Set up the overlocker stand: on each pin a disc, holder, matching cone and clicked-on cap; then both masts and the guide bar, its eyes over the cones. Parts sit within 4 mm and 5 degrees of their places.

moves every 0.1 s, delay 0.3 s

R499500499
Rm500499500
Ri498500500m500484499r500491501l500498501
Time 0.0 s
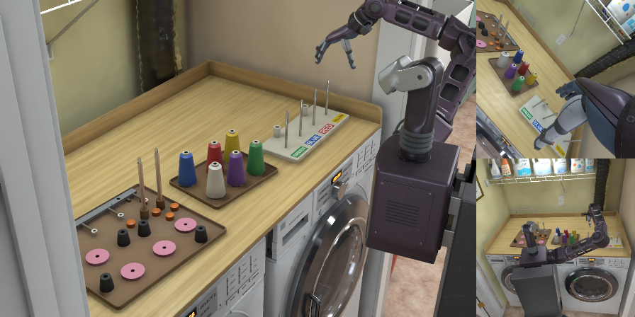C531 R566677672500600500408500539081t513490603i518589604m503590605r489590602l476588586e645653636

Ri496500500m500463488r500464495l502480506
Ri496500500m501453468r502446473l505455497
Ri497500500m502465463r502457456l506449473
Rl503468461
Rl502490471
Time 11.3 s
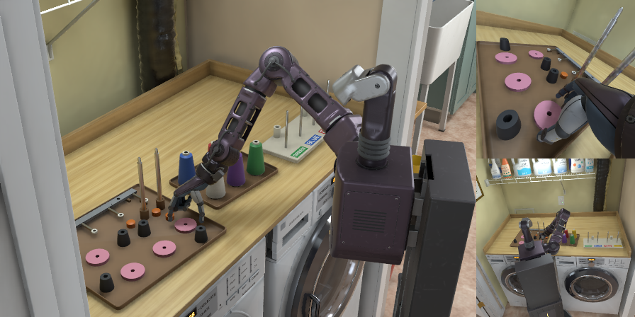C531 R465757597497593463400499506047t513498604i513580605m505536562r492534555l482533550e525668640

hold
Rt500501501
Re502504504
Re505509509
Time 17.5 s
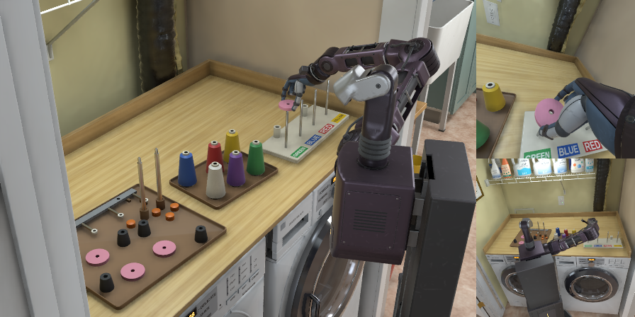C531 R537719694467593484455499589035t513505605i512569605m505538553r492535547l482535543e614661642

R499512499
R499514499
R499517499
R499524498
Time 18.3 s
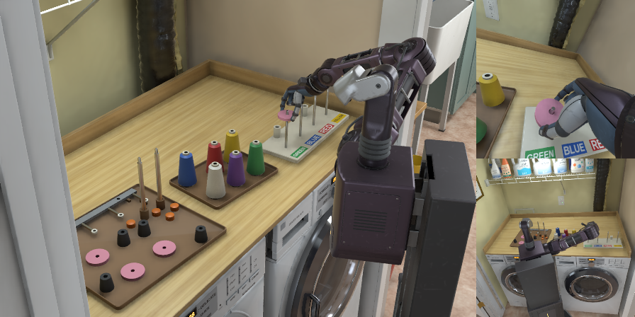C531 R536730694467593484455499589035t513505605i512569605m505538553r492535547l482535543e611662645

R499536498
R499531498
R499524498
R499518498
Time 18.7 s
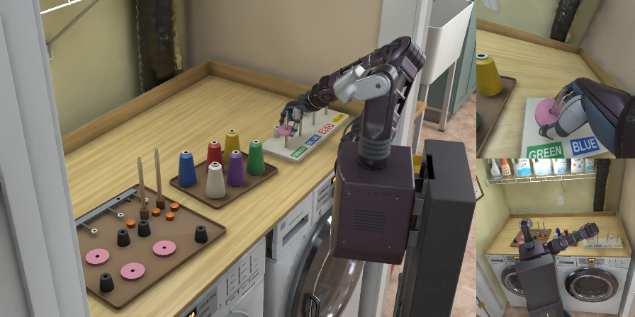C531 R536744694467593484455499589035t512506605i512569605m505538553r492535547l482535543e607667650

R498513498
hold
R499503499
hold
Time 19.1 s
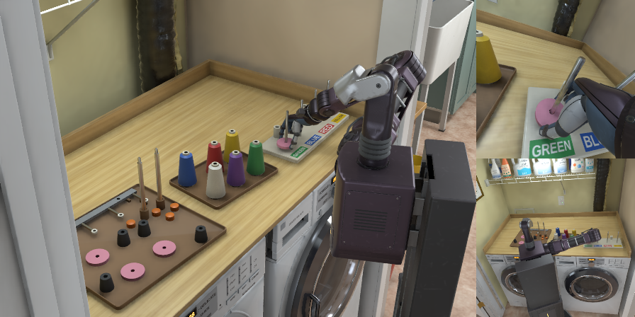C531 R536752694466593484455499589035t512506605i512569605m505538553r492535547l482535543e609674652

hold
hold
hold
hold
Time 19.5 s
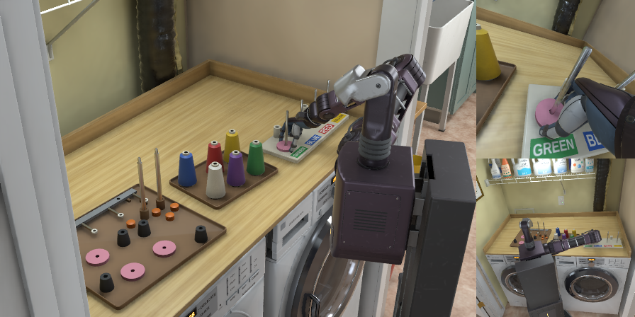C531 R536754694467593484455499589035t512506605i512569605m505538553r492535547l482535543e610676652

R498500498
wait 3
Rt501508500i501492500
Rt501500500i500499500
Rt500498500i500502500
Rt500496500i500504500
Rt500490500i500512500m500499502r500500501l500500501
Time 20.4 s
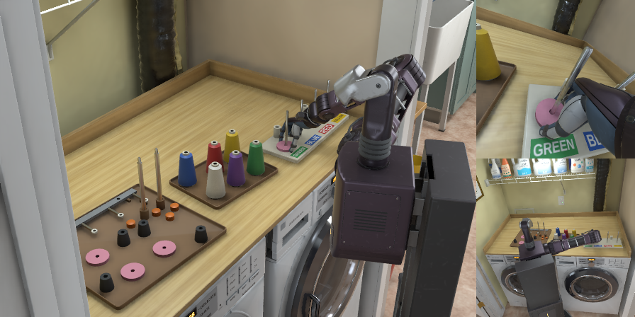C531 R536754694467593484455499589036t512505605i512570605m505538553r492535547l482535543e610676652

Rt501486498i501514499m500500505r500500503l501498502
Rt501491499i501509499m500500506r500499503l500498504
Rt501498500m500500505r500499506l500499503
R499495499t500502501m500500504r500499504l500500502
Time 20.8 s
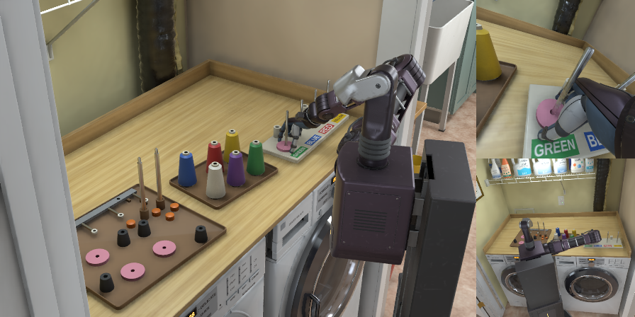C531 R536754694467593484455499589048t512498605i512579606m505537554r492535548l482535543e610677652

R499486499m500499503r500499504l500501503
R500472499
R500459499m500500502l500500501e486456487
R499450499l501499502e494461484
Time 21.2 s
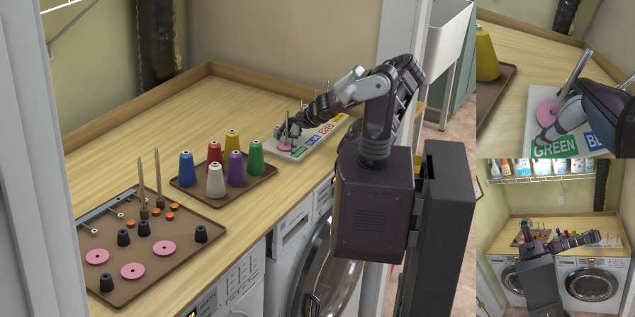C531 R536752694467593484455499589055t513493604i513585605m505537561r492534554l482533547e609675652

R497448498e507477483
R498455498l500500501
R500466498
R500478499
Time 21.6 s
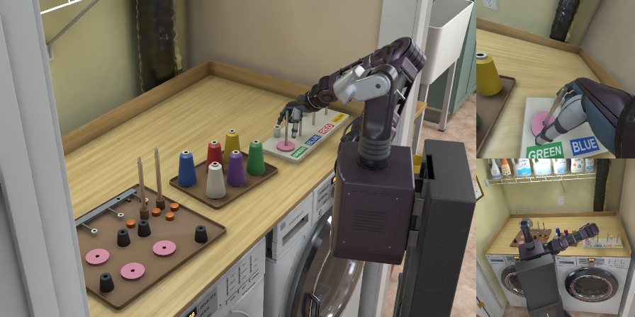C531 R536736695467593485455499590054t513494605i513585605m505537563r492533555l482533550e608661646

hold
hold
hold
hold
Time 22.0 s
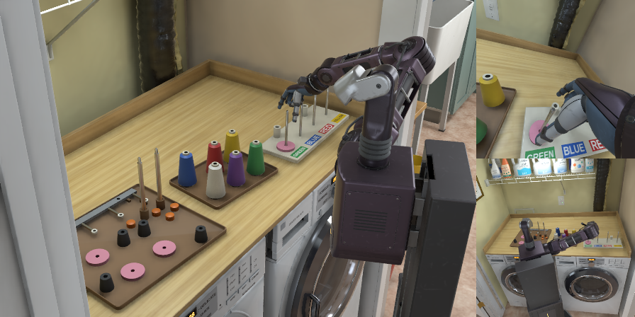C531 R536726694467593484455499589054t513494605i513585605m505537563r492533555l482533550e612661643

R496492495500498500500t500504500i500495501
R491486491500495500500t500504501i500493502m500500499
R480487480500492500500t500503500i500496501m500500499
R470496469500489500500t500502500i500496500
R460503460500486500500t500508501i500491500m500500498r500501498l500500498
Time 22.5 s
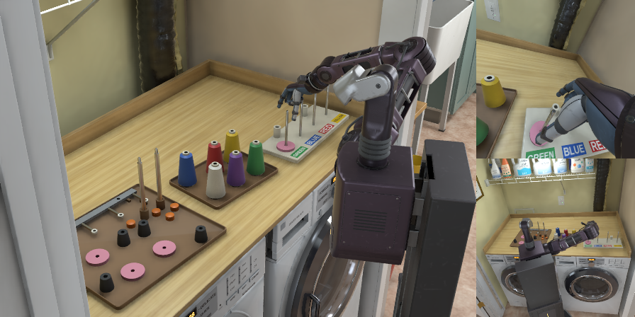C531 R535724693467593483453499588049t513497605i513581606m505537563r492533555l482533550e613661643

R456505455500484500500t500500499i500502499m500500501r499500500l501500500
R455505453500483500500t500504500i500498500m500500501
R455505451500483500500t500497499i500506499r500500501l500500501
R456505451500485501500e472503515
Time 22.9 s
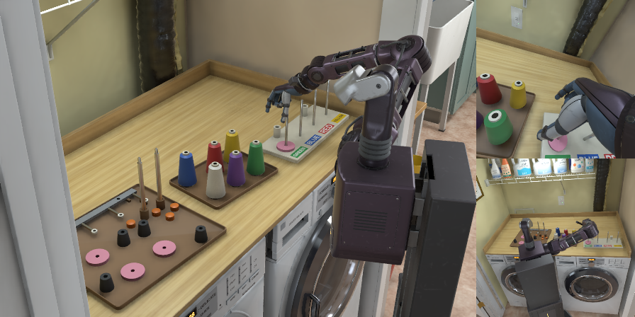C531 R525723682470593479441499581041t513501606i513574606m505537561r492534554l482533549e610660644

R458506450500486501500e470505516
R459506448499487501500e469512518
R460505448499486500500t500499500e469520520
R461505447499485500500e466527521
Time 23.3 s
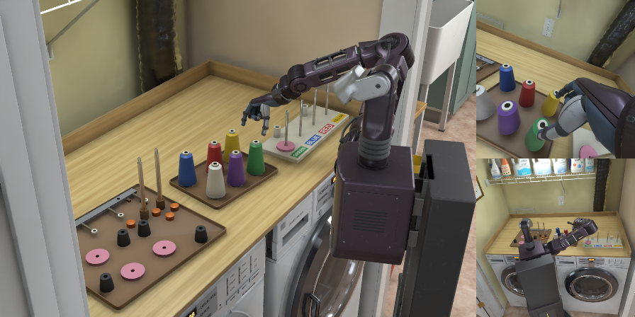C531 R507725662475593473424499566046t513499605i513580605m505537562r492534555l482533550e598661651

R462505446500483500500e463531521
R464505446500482501500e460527517
R466505448500483501500e455507507
R467507448500484501500e448485495
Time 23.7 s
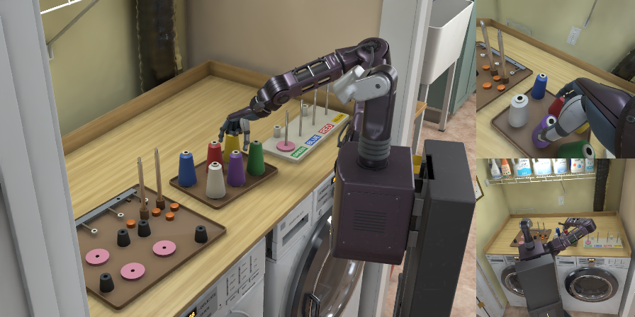C531 R492727642481593468413500550047t513498605i513580605m505537562r492534555l482533550e585670658

R466509445500484501500e441475487
R465511443499484500500e438478482
R466512443499485500500
R466514444499485500500
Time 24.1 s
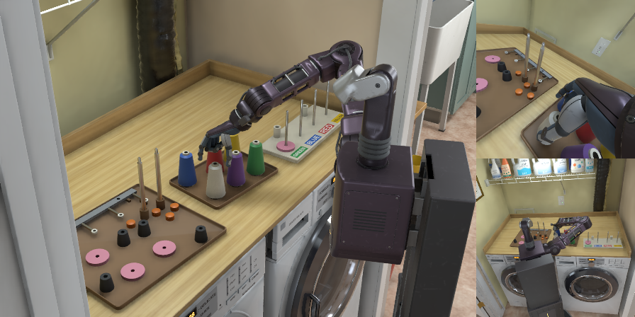C531 R480730623488593466405499531047t513498605i513580605m505537562r492534555l482533550e566667658

R467515444500483501500
R468517444500481501500
R468518444500480501500e445507469
R469518446500482501500e451517473
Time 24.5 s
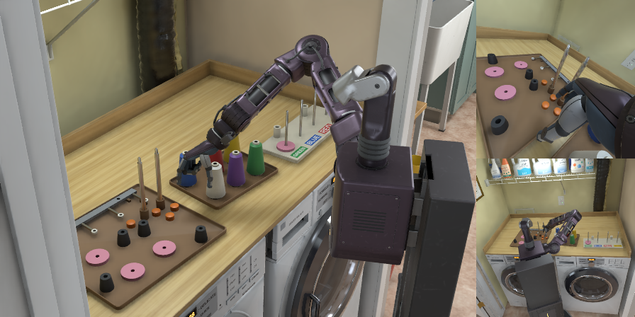C531 R468735603495593463401499511047t513498605i513580605m505537562r492534555l482533550e543663649

R471517450499484501500e457523476
R477514459499488501500e467526483
R483510470500492501500e478527492
R490505483500496501500e489520498
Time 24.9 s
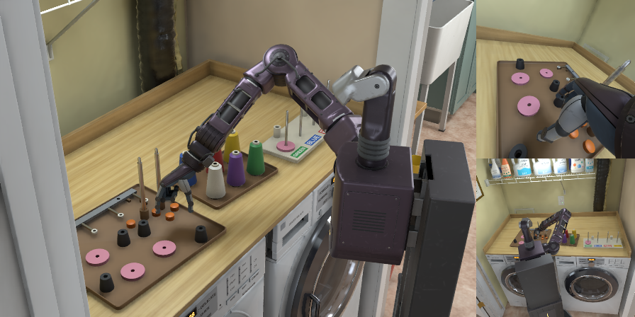C531 R458741585503593463400499490047t513498605i513580605m505537562r492534555l482533550e527665640

hold
hold
hold
hold
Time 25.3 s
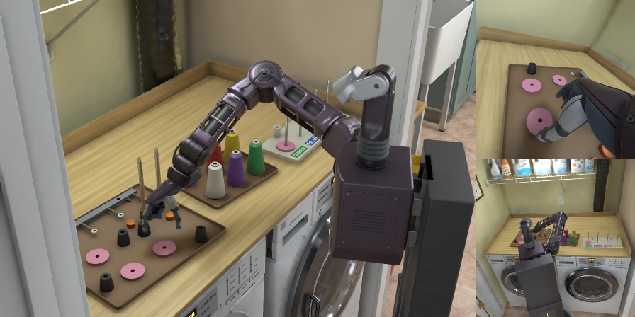C531 R452745575506593463402499480047t513498605i513580605m505537562r492534555l482533550e518675636

hold
hold
R502499498
hold
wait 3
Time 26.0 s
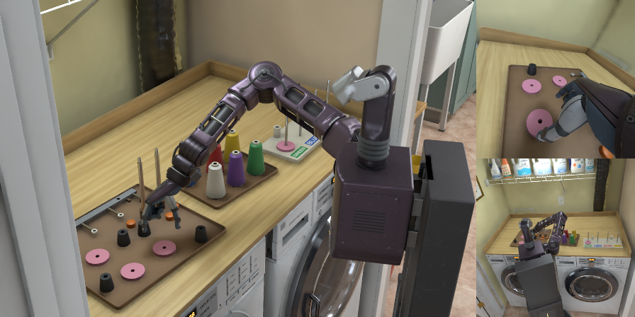C531 R452745575506593463402498480047t513498605i513580605m505537562r492534555l482533550e518675636

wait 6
Re501503501
R501499499e503506502
Re504509502
Re505511502
Re506513502
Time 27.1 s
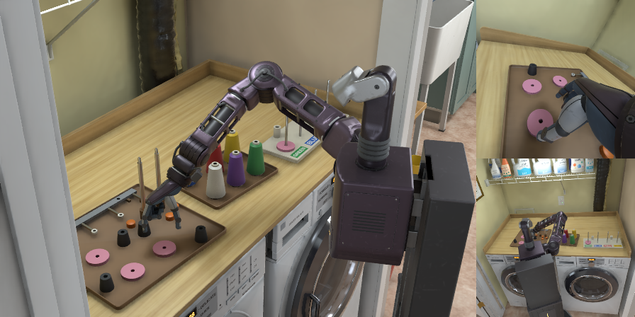C531 R452745575506593463402499480047t513498605i513580605m505537562r492534555l482533550e518676636

Re506515502
Re506515502
Re506515502
Re505515502
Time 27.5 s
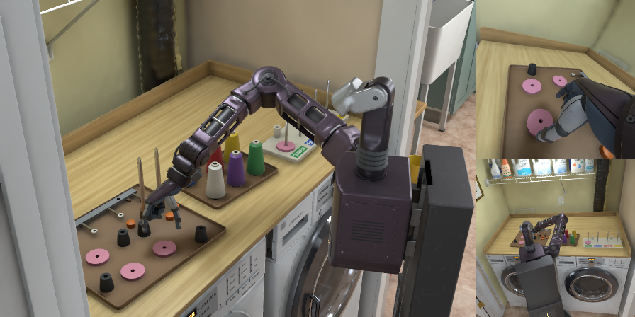C531 R452745575506593463402498480047t513498605i513580605m505537562r492534555l482533550e519679636

Re504514501
Re503512501
R500500498
Re501506500
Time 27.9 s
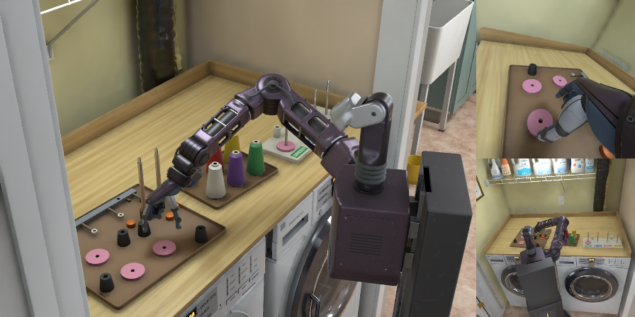C531 R452745575506593463402499480047t513498605i513580605m505537562r492534555l482533550e522685637

hold
hold
hold
hold
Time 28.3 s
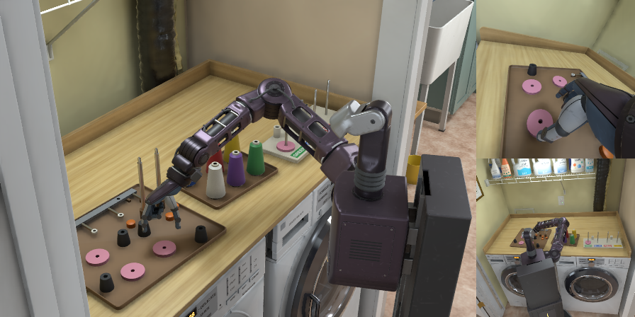C531 R452745575506593463402499480047t513498605i513580605m505537562r492534555l482533550e523688637

hold
R503510497501500499500
R504520495
R504529493
R503529493500499500500
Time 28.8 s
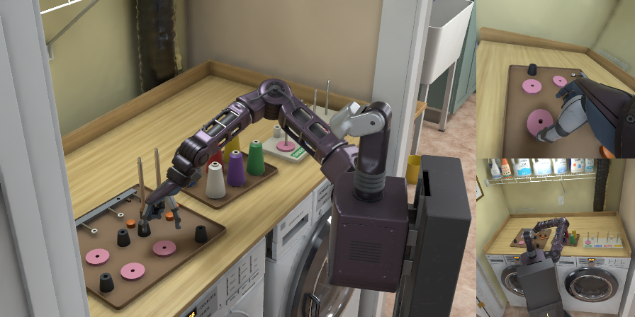C531 R452745575506593463402499480047t513498605i513580605m505537562r492534555l482533550e523688637

R503524494
R502518495e494509499
Re496507500
R501504498
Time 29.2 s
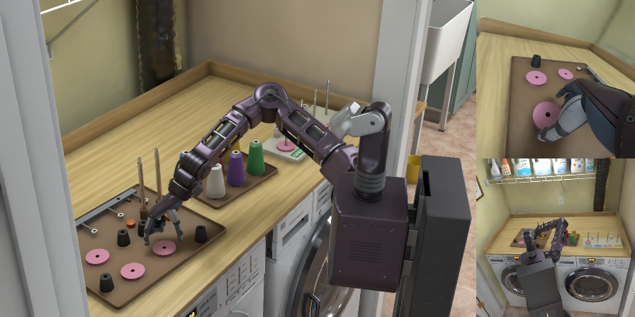C531 R453756573507593463402500480047t513498605i513580605m505537562r492534555l482533550e520690635

R501501499
hold
hold
R500500499t500504500i500493500
hold
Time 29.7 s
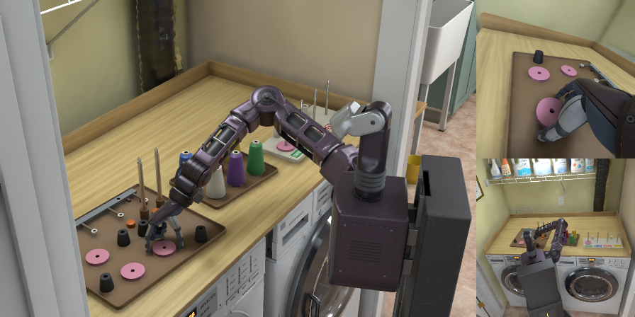C531 R454758572507593463402500479047t513498605i513580605m505537562r492534555l482533550e519692635

Rt500505500i500494500
Ri500494500
Rt499505500i500494500
Rt499505500i500494500
Rt499505500i500495500
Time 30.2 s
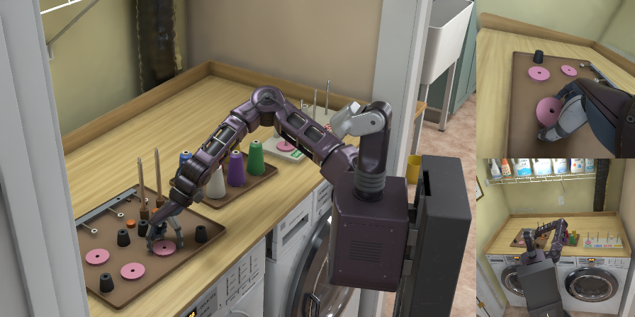C531 R454758572507593463402500479042t513500604i513573605m505537562r492534555l482533550e519692635

Rt499502500i500499500
Rt500508501i501493500m500500499r500500499l500500499
R501498499t500514501i501488499m500500497r500500497l500500498
R501492499t500517500i501485498l501500498
R501485500m500500497l501501498
R505480507500502500500t500516499i501485498m500500497r500500498l501501498
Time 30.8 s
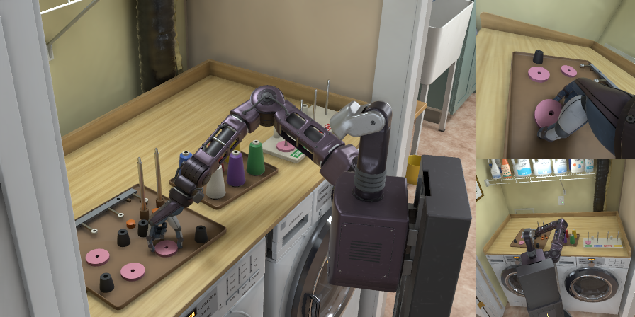C531 R454758572507593464402500479037t513502605i513567605m505537561r492534554l482533549e519691635

R511477517500505500500r500500498
R519474531500510500500m500500497r500500498l500500498
R525473541500513500500
R528472547500517500500m500500498r500500498l500500498e549490530
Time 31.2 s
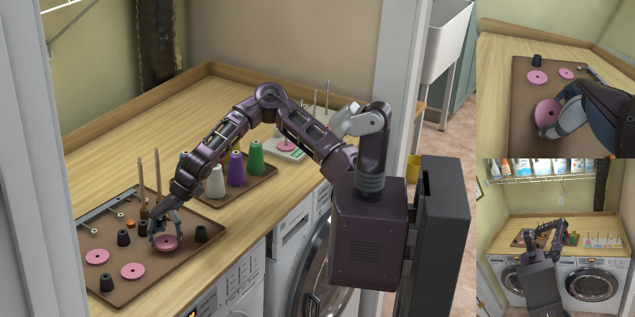C531 R455752575506593463402500482036t513504605i512567605m505537557r492534551l483534547e523688638

R529471549501519500500m500500498r500500498e552495529
R530471549501520500500
R531471549501520500500
R532473548500519499500m500501499r499501499l500501499
